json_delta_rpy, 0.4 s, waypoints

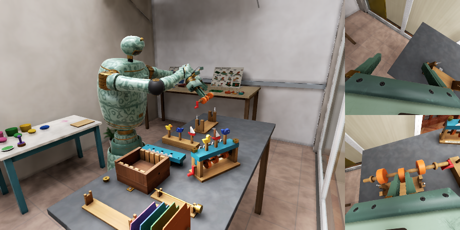R 624 22 222, 69 -18 -70, -24 -97 1, 15. L 569 329 221, 70 10 -71, 17 -99 2, 110. Base. Camera 903 -1196 503, -36 88 -31, 93 37 -4

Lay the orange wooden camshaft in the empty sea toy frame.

{"right": {"position": {"x": 3.1, "y": -2.7, "z": -1.8}, "rotation": {"roll": 0.2, "pitch": 0.2, "yaw": 0.0}, "grip": 0.00}, "left": {"position": {"x": 3.0, "y": -2.4, "z": -1.1}, "rotation": {"roll": 0.2, "pitch": 0.2, "yaw": 0.0}}, "base": {"forward": -11.1, "left": 2.8, "turn_left": 1.6}}
